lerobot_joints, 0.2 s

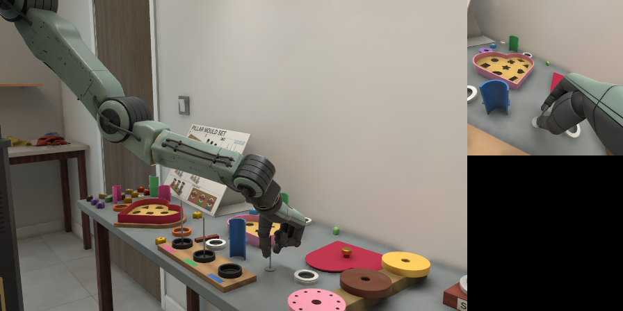R joints 83 40 39 41 -77 -67, 305 -576 854, 10 25 -96, 94 -33 1, 4, tips 19 39 149, 21 73 151, 8 53 89, -13 49 80. Torso joints 745. Base. Camera -575 -1049 1262, 82 55 -17, 55 -83 -1
{"j1.pos": 82.6, "j2.pos": 39.6, "j3.pos": 39.4, "j4.pos": 41.2, "j5.pos": -76.9, "j6.pos": -66.7, "grip.pos": 4, "thumb_x.pos": 19.0, "thumb_y.pos": 39.4, "thumb_z.pos": 148.9, "index_x.pos": 21.0, "index_y.pos": 73.0, "index_z.pos": 150.6, "middle_x.pos": 8.2, "middle_y.pos": 52.5, "middle_z.pos": 89.1, "ring_x.pos": -13.4, "ring_y.pos": 48.5, "ring_z.pos": 79.6, "t1.pos": 744.8, "forward.pos": 0.0, "left.pos": 0.0, "turn_left.pos": 0.0}

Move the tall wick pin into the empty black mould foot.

{"j1.pos": 82.6, "j2.pos": 38.0, "j3.pos": 45.4, "j4.pos": 40.6, "j5.pos": -80.3, "j6.pos": -63.8, "grip.pos": 5, "thumb_x.pos": 20.0, "thumb_y.pos": 38.3, "thumb_z.pos": 148.9, "index_x.pos": 21.0, "index_y.pos": 74.0, "index_z.pos": 150.6, "middle_x.pos": 8.2, "middle_y.pos": 52.6, "middle_z.pos": 88.5, "ring_x.pos": -13.4, "ring_y.pos": 48.6, "ring_z.pos": 79.7, "t1.pos": 744.8, "forward.pos": 0.0, "left.pos": 0.0, "turn_left.pos": 0.0}
